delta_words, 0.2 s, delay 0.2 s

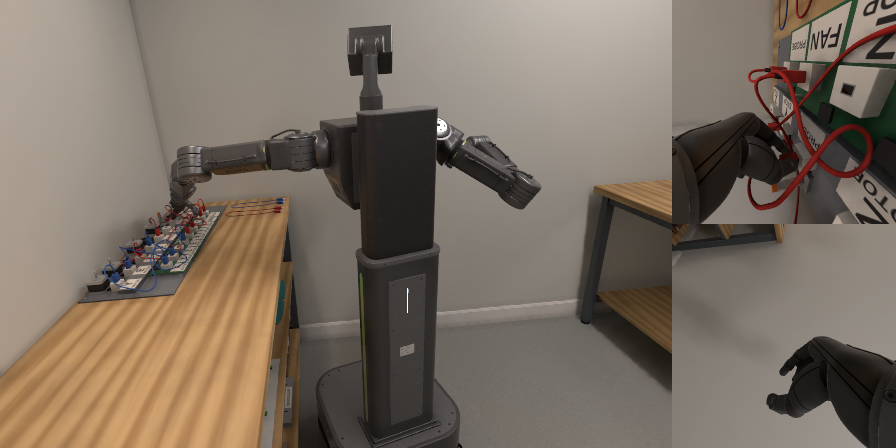R 465 388 1594, 32 68 66, -83 -12 54, 17, tips 13 19 104, 13 60 105, 5 36 62, -8 34 55, -18 33 50. L -663 481 1453, -68 73 7, -6 3 -100, 1, tips 15 -31 104, 13 -51 105, 6 -38 53, -9 -36 47, -19 -35 43. Base. Camera 526, -2 36 93, 100 6 0

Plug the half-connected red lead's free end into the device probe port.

R left 1 away 1 tipaway 0 close 1t500500500i500500500m500500500r500500500l501500499 L left 2 down 7 away 1 tipnear 5 tipright 3 close 1t509470483i507533481m500500500r500500500l500500500 B500500500
